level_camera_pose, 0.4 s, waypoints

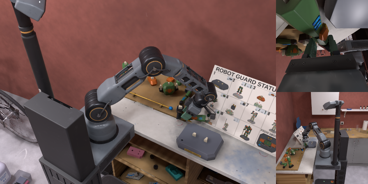R 202 1053 1072, -48 87 14, -29 -1 -96, 37. Base. Camera 1121, -2 64 77, 100 4 0
R551763518452587514471499404037 B500500500

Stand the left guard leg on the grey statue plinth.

R550758518453587513471498404022
